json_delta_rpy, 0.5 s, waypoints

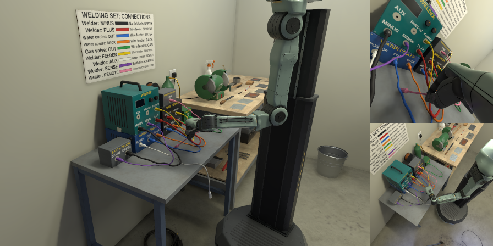R 276 -376 892, -20 -37 -91, -43 -80 42, 0, tips 20 49 149, 23 60 150, 8 53 85, -13 49 75. Base. Camera 1244 469 1480, -69 -63 -37, -67 74 0

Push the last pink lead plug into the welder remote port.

{"arm": {"position": {"x": -14.5, "y": 21.9, "z": 48.0}, "rotation": {"roll": 18.2, "pitch": -9.4, "yaw": 9.4}, "thumb": {"thumb_x": 4.5, "thumb_y": 40.2, "thumb_z": -21.4}, "index": {"index_x": 8.4, "index_y": -38.9, "index_z": -23.2}, "middle": {"middle_x": 1.0, "middle_y": 0.0, "middle_z": -7.9}, "ring": {"ring_x": 0.0, "ring_y": 1.0, "ring_z": -5.1}}, "base": {"forward": -0.4, "left": 0.0, "turn_left": 0.0}}
